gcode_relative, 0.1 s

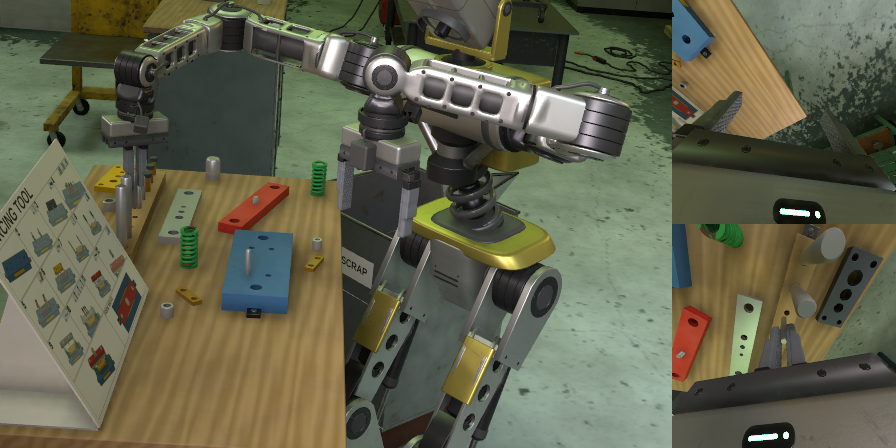R 444 -410 124, 1 0 -100, 97 -24 1, 9. L 447 194 265, 0 0 -100, 0 100 0, 110. Base. Camera 1494 1148 833, -66 -65 -38, -72 69 7

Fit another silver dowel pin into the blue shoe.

T1 G91 G1 X-10.6 Y18.5 Z2.3 A0.0 B0.0 C0.0 S0.0
